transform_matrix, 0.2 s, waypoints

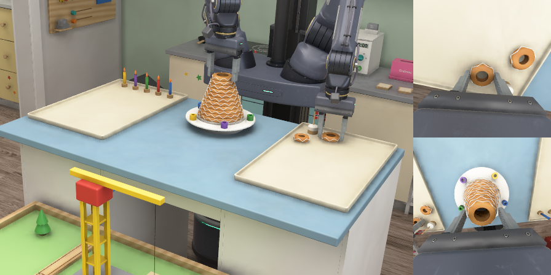R 463 28 168, 0 0 -100, -4 -100 0, 75. L 373 363 22, 0 0 -100, 17 -98 0, 54. Base. Camera 2039 865 704, -80 -45 -39, -50 86 5
right matrix: 0.999 -0.043 0.001 0.463 -0.043 -0.999 -0.002 0.028 0.001 0.002 -1.000 0.168; gripper: 0.075
left matrix: 0.985 0.175 0.000 0.373 0.175 -0.985 0.001 0.363 0.000 -0.001 -1.000 0.022; gripper: 0.054
base: 0.000 0.000 0.000

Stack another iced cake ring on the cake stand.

right matrix: 0.999 -0.042 0.002 0.462 -0.042 -0.999 -0.001 0.028 0.002 0.001 -1.000 0.170
left matrix: 0.985 0.175 0.001 0.373 0.175 -0.985 0.002 0.362 0.002 -0.002 -1.000 0.025; gripper: 0.049
